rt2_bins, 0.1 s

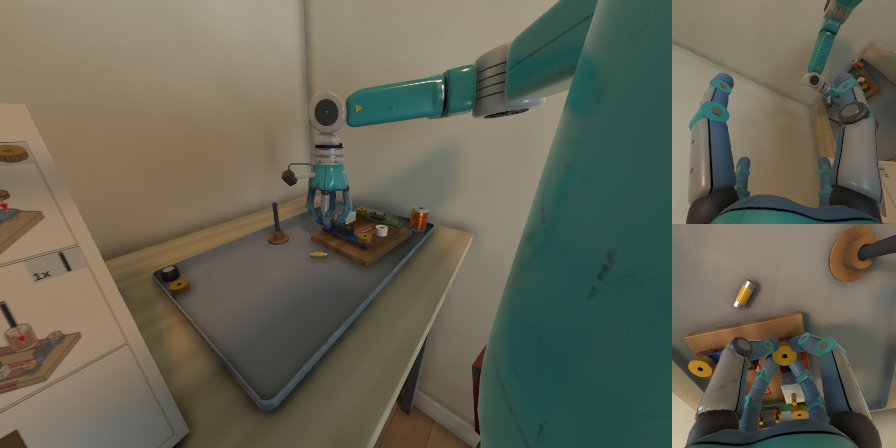R 432 -422 55, 1 0 -100, 48 -88 0, 20, tips 0 -16 123, 17 0 122, 0 17 123, -16 0 122. L 339 -20 424, 28 -96 -7, -92 -25 -29, 126, tips 0 73 123, 73 0 123, 0 -73 123, -73 0 123. Base. Head -51 24. Camera 135 -72 251, 57 -71 -41, -78 -62 0

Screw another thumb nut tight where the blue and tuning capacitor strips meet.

0 128 128 128 129 129 83 245 128 128 128 128 128 128 128 128 128 128 128 128 128 128 128 128 128 128 0 128 128 128 128 128 128 128 128 128 128 128 128 128 128 128 128 128
